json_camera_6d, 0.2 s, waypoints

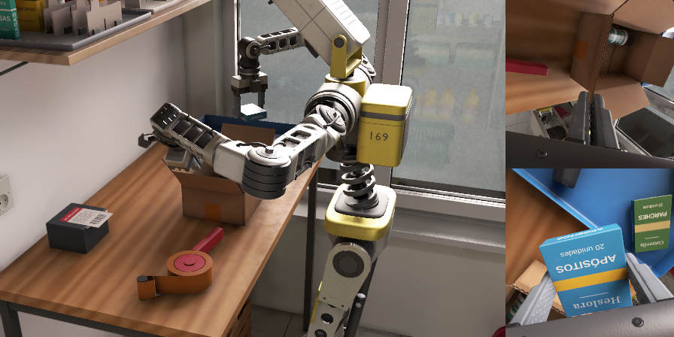R -11 -185 2013, 0 91 42, 84 -23 49, 75. L -139 -12 1515, 21 44 87, 25 -89 39, 4. Base. Camera 873, 0 -91 -42
{"right": {"position": [-0.011, -0.185, 2.013], "rotation": [-0.539, -0.358, 0.762, 0.842, -0.226, 0.489], "gripper": 0.075}, "left": {"position": [-0.139, -0.012, 1.515], "rotation": [-0.946, -0.138, 0.294, 0.249, -0.888, 0.386], "gripper": 0.004}, "base": [0.000, 0.000, 0.000]}

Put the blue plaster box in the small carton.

{"right": {"position": [-0.013, -0.190, 1.959], "rotation": [-0.344, -0.399, 0.850, 0.939, -0.144, 0.312], "gripper": 0.072}, "left": {"position": [-0.139, -0.012, 1.515], "rotation": [-0.946, -0.139, 0.293, 0.250, -0.888, 0.386], "gripper": 0.007}, "base": [0.000, 0.000, 0.000]}
